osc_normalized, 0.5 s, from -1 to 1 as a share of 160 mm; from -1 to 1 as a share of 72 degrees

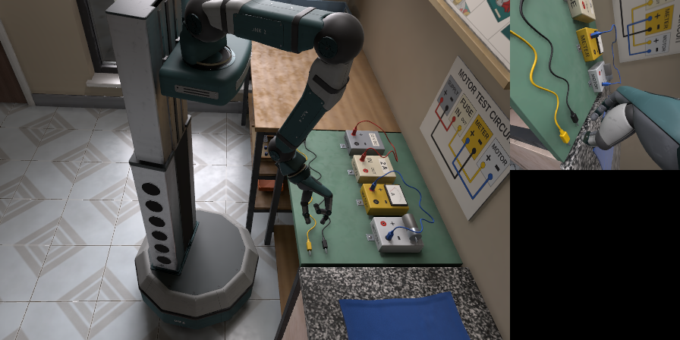R 429 -187 884, 13 -56 -82, 98 21 1, 15, tips 15 26 125, 15 68 125, 7 43 74. Base. Camera 303 -863 1762, -7 68 -73, 98 19 8

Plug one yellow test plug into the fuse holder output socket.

[0.007, -0.141, -0.075, 0.006, 0.003, -0.042, 0.69, 0.000, 0.000, 0.000, 0.000, 0.000, 0.000, 0.000, 0.000, 0.000, 0.000, 0.000, 0.000]
